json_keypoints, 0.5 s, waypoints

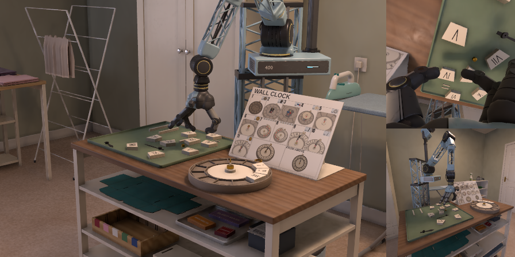R 455 -396 83, -1 -1 -100, -53 -85 2, 45, tips 0 -35 158, 30 125 156, 0 33 160, -30 123 159. Base. Camera 2712 -592 708, -96 7 -26, 7 100 0
{"arm": {"points": [456.6, -394.9, 202.6, 472.3, -369.0, 82.0, 437.8, -423.8, 83.2], "thumb": [0.0, -35.3, 157.7], "index": [30.3, 125.2, 156.4], "middle": [0.0, 32.8, 159.9], "ring": [-30.3, 122.7, 158.9]}, "base": [0.0, 0.0, 0.000]}

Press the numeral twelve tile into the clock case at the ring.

{"arm": {"points": [368.8, -426.5, 171.5, 392.0, -407.2, 50.9, 340.9, -447.0, 52.1], "thumb": [0.0, -35.2, 157.3], "index": [30.3, 125.2, 156.3], "middle": [0.0, 32.4, 159.1], "ring": [-30.3, 124.7, 156.9]}}
